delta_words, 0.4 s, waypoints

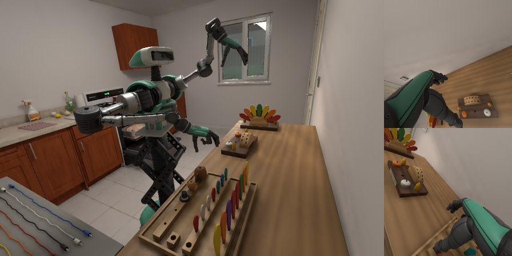R 40 369 775, 24 97 5, 97 -24 4, 83, tips 15 -3 125, 24 96 126, 6 96 126, -10 40 66, -22 39 59. L 221 9 1006, 0 100 0, -97 0 24, 96, tips 15 12 123, 21 -106 124, 4 -106 125, -13 -107 122, -28 -104 102. Base. Camera 1402, -3 33 94, 100 8 0

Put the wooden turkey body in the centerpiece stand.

R left 60 up 11 near 70 tipnear 1 ccw 13 tipright 5t500500500i500500500m500500500r500500500l500500499 L right 1 tipaway 0 B500500500
